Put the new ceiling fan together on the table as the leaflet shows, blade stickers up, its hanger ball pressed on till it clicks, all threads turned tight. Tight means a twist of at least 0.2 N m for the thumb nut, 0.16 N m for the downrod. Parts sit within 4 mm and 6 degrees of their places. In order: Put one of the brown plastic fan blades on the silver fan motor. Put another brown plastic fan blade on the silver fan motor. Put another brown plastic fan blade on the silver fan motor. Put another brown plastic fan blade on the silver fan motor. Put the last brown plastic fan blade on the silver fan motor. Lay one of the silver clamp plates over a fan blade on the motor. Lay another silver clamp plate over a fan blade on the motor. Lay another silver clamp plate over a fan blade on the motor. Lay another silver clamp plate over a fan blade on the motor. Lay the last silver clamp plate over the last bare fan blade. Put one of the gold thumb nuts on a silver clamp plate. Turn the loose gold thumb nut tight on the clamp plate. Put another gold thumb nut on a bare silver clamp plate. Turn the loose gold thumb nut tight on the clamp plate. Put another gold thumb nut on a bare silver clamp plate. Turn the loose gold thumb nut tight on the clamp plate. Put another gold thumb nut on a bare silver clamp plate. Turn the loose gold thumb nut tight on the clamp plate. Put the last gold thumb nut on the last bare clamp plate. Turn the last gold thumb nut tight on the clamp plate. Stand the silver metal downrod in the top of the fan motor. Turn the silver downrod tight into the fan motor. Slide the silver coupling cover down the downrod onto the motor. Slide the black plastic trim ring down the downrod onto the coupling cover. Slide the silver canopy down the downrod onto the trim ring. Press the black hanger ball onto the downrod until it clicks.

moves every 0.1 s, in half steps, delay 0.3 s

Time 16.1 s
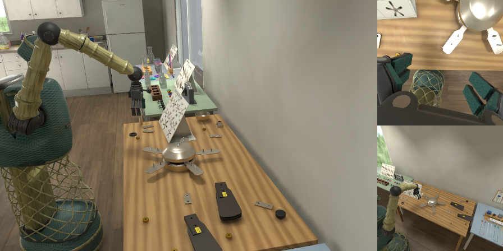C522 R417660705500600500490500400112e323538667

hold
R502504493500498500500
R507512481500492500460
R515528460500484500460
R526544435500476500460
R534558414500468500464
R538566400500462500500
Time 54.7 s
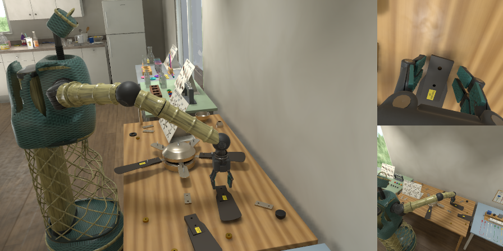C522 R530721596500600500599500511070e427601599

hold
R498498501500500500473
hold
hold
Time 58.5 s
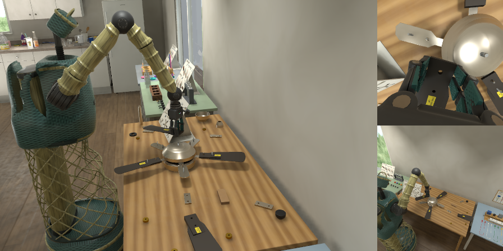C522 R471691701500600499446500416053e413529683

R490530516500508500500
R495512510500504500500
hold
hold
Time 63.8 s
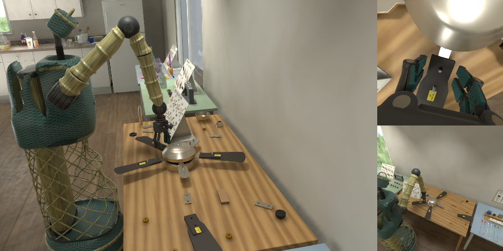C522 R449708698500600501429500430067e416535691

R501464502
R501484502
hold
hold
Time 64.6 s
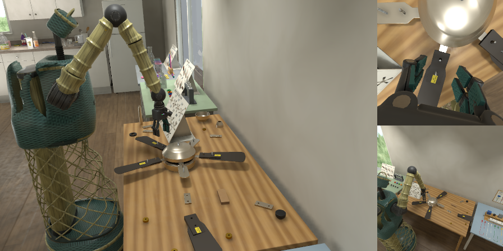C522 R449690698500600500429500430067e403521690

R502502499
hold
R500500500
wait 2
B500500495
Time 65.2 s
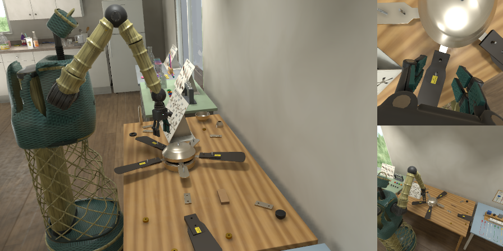C522 R449690698500600500429500430067e403522690

B500500481
R499500498 B500500464
B500500449
R499498496 B500500442
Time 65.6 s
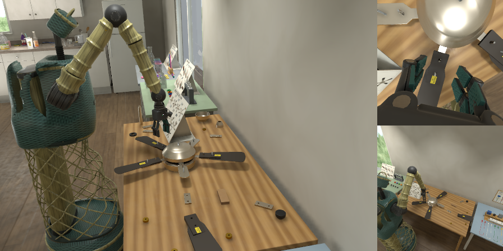C522 R449690696500600500428500430067e403522690

R497498499 B500500443
R498500501 B500500454
B500500469
R501500504
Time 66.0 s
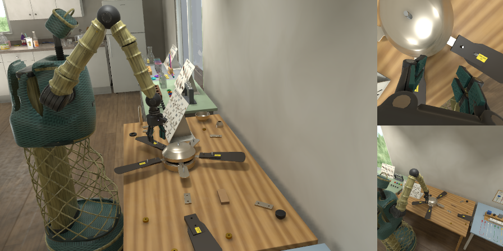C522 R442690672500600500419500442067e397522675

R502500506
hold
hold
hold
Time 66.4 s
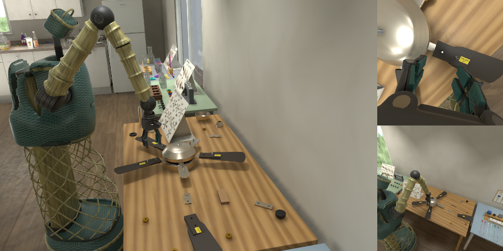C522 R438690662500600500414500448067e392522665

hold
hold
R505502488500492500500
R512504471500480500503
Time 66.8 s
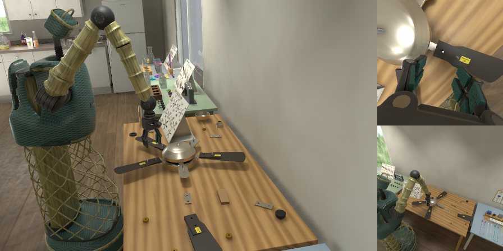C522 R438690662500600500414500448067e392522666

R524508444500464500500
R534514420500448500500
R541518399500434500500
R546518387500424500500
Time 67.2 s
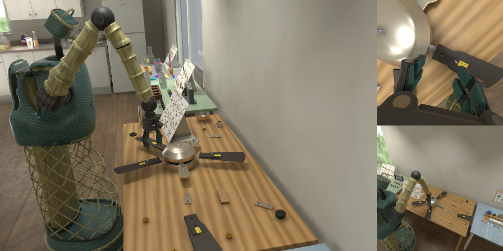C522 R440691658500600500421500439070e393522663

R549518382500422500500
R551518381497422499500
R551518381497422499500
R551518383499420498500
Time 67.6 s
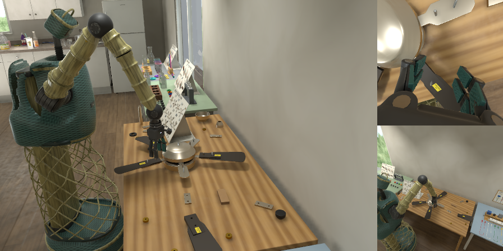C522 R449695636499600501461500408070e395529639

R551520381499420498500e472572364
R548520380497422499500e471578375
R549518382497422499500e471582388
R552516385499422498500e473586402
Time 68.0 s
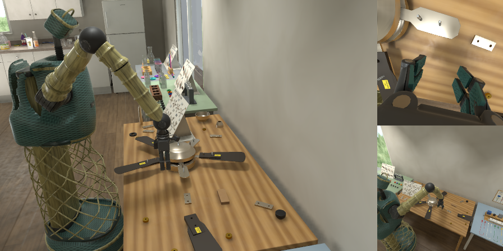C522 R460699610499600501519501402070e392541609

R552518385499422498500e477590413
R549518384499422498500
R549518384499420498500
R550518386499422498500
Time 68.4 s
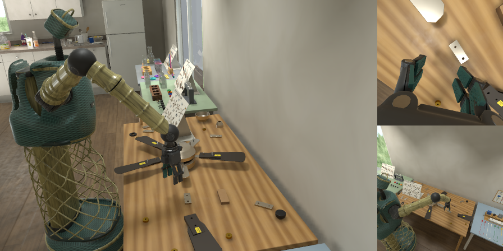C522 R471703584499600501571501430070e386559584

R551518388497424499500
R548516393497426499500
R543514411499436498500
R534510428499448498500
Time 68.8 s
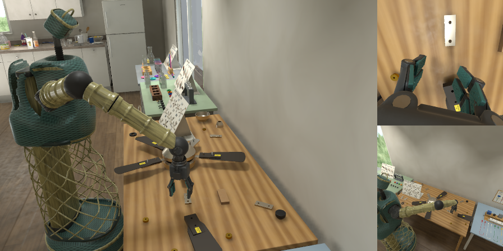C522 R482707558499600501598501481070e383579570

R524506455499464496500
R517502476499478496500
R508500493
hold
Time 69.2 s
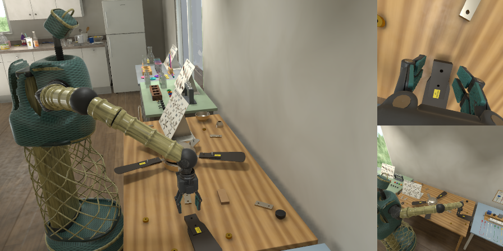C522 R489711539499600501597501526070e387596567

R501498504
hold
hold
hold
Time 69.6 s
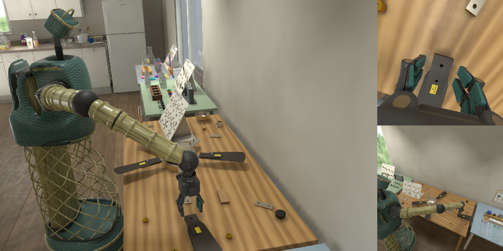C522 R491711537500600500595500532070e388599567

hold
hold
R501496504
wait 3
R500508500500498500500
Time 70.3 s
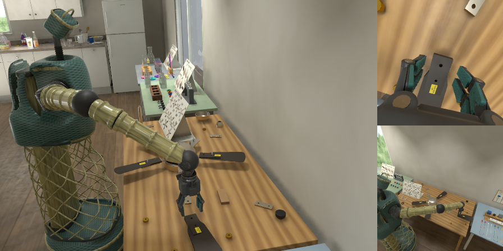C522 R491711537500600500595500531070e388599568

R502522499
R503538501
R503546501498500501500e511534503
R502540499e509532501
R500528500e509520503
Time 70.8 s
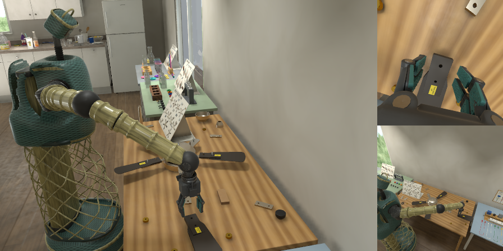C522 R491713537500600500595500532070e389600568

R498512501
hold
hold
R500498500500500500473
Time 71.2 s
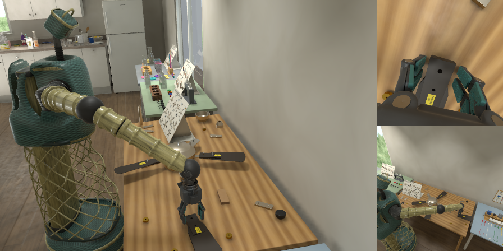C522 R492722537499600500595501532070e392606569

hold
hold
hold
hold
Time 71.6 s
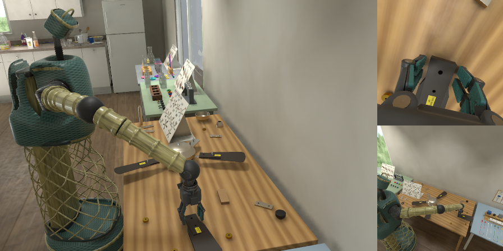C522 R492722537500600500595500532065e392606569

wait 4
R498498501
hold
hold
hold
R501484502
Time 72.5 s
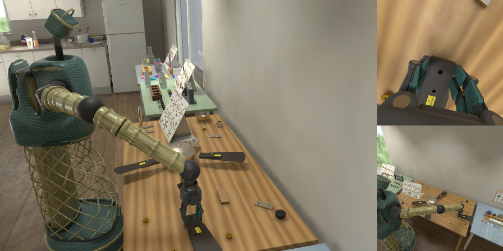C522 R492722537500600500595500532053e392606569

R500468506500504500500
R501450525500516500500
R504444551500532500500
R511448582498556501500e517422534
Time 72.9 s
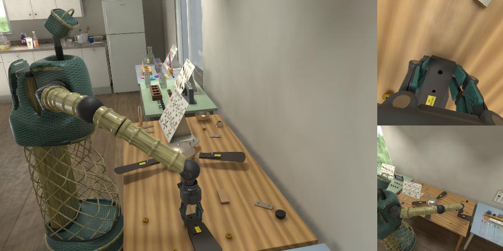C522 R492721537500600500595500532053e391606569

R512460605500574500500e528416550
R515464619500582500500e531418557
R511464620500586500500e531426559
R513464622500586500500
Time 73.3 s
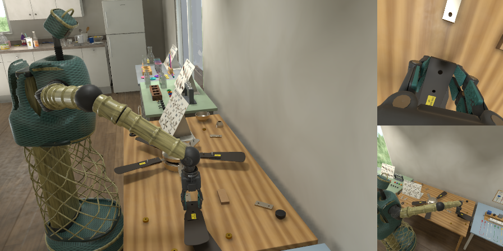C522 R493711549500600500600500500053e391594571

R516466623500586500500
R515466621501584502500
R514464624501586502500
R512464624500586500500
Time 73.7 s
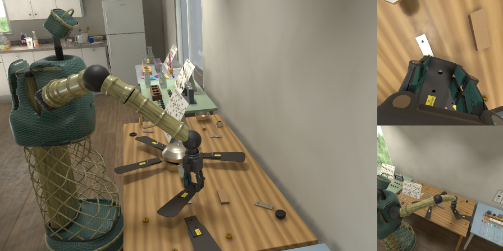C522 R496704575501600500580499440053e398577585

R513466622500586500500
R513466622501586502500
R513466620501584502500
R513466620500584500500
